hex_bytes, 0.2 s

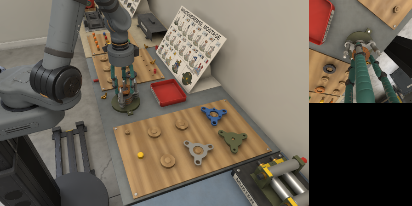R -123 610 752, 0 100 0, 6 0 -100, 58. Base. Camera 1549, 1 68 73, 100 -1 0

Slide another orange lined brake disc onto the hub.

8057FF80E8008008009CD800800800
